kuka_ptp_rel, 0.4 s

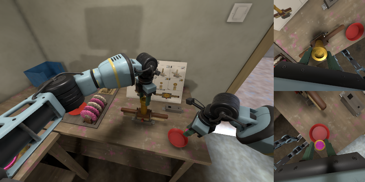R joints 82 45 -62 113 -108 87 1, 478 -173 921, 13 22 -97, 86 -51 0, 35. L joints 107 11 -80 67 -98 96 5, 580 46 984, 0 -1 -100, -78 -63 0, 48. Torso joints 444. Base. Camera 176 15 1369, 77 14 -63, 18 -98 0

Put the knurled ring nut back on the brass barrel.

R: PTP_REL {A1 -0.01, A2 0.01, A3 0.01, A4 -0.04, A5 0.01, A6 -0.02, A7 -0.05}
R: GRIP(22.1)
L: PTP_REL {A1 0.94, A2 -0.12, A3 -1.69, A4 -0.33, A5 1.18, A6 -1.05, A7 -47.53}
L: GRIP(33.8)
